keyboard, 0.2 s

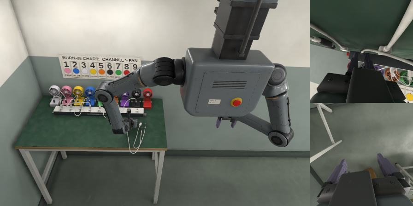R 540 1007 1032, 0 100 0, 100 0 6, 94. L -78 1106 1143, 20 54 81, -97 0 24, 22. Base. Camera 1133, 4 63 77, 100 -7 0

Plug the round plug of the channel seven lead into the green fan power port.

L> f5 s1 q2
